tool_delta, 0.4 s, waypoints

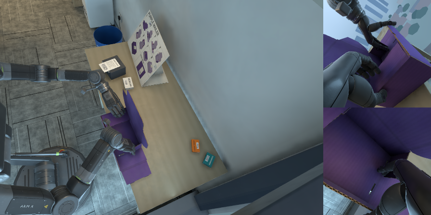R -70 1045 326, -27 93 -25, 86 35 38, 96, tips 16 -9 123, 21 104 125, 4 106 125, -13 107 121, -28 104 102. L -108 1002 538, 44 89 -14, -34 31 89, 39, tips 16 -24 123, 21 -76 125, 4 -80 125, -12 -81 121, -27 -83 109. Base. Camera 1862, 12 86 50, 99 -14 0

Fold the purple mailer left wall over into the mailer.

R500500515505499500500t500501500i500501500m492520494r505496501l500501500 L503504536474486508504t499504501i500499500m499501500r500507500l499506500 B500500500
